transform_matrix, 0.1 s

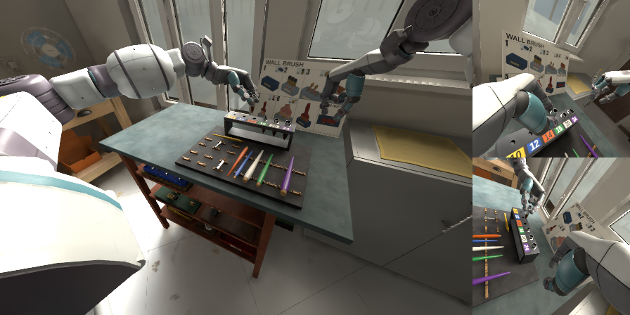R 771 189 186, -1 0 -100, 41 91 0, 13, tips 22 34 153, 23 81 155, 8 55 93. L 695 445 177, 0 -82 -58, -100 -3 5, 1, tips 21 -41 153, 24 -69 155, 9 -56 79. Camera 240 61 389, 53 55 -64, 72 -69 0
right matrix: -0.914 0.406 -0.009 0.771 0.406 0.914 0.002 0.189 0.009 -0.002 -1.000 0.186; gripper: 0.013; thumb: 0.022 0.034 0.153; index: 0.023 0.081 0.155; middle: 0.008 0.055 0.093
left matrix: 0.059 -0.998 -0.002 0.695 -0.578 -0.032 -0.816 0.445 0.814 0.049 -0.579 0.177; gripper: 0.001; thumb: 0.021 -0.041 0.153; index: 0.024 -0.069 0.155; middle: 0.009 -0.056 0.079

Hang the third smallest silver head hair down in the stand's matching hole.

right matrix: -0.914 0.406 -0.009 0.771 0.406 0.914 0.003 0.189 0.009 -0.001 -1.000 0.186; index: 0.023 0.081 0.154
left matrix: 0.083 -0.996 0.013 0.699 -0.555 -0.057 -0.830 0.440 0.827 0.062 -0.558 0.165; gripper: 0.000; thumb: 0.022 -0.050 0.150; index: 0.025 -0.061 0.152
